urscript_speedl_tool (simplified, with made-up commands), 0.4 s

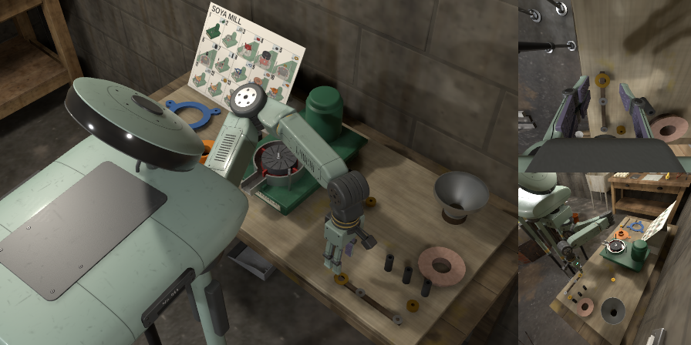R 143 1179 834, -1 100 0, 72 1 70, 50. Base. Camera 1285, -4 72 69, 100 5 0

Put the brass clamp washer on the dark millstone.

speedl(in_tool([-0.024, -0.009, 0.047, 0.00, 0.01, -0.05]), a=5)
rq_move(149)
set_base([0.000, 0.000, 0.000])
